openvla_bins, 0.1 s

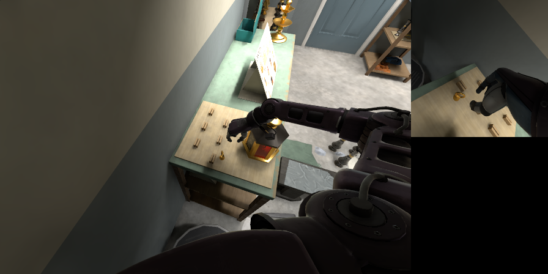R 116 13 665, -1 55 83, -100 -5 2, 10, tips 13 23 103, 13 54 104, 5 37 61, -8 34 54, -18 33 49. Base. Head -18 56. Camera 718, 0 -56 -83

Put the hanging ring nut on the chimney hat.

121 135 137 126 123 120 4 129 132 127 129 125 126 129 128 126 128 128 127 128 128 126 128 128 128 128 128
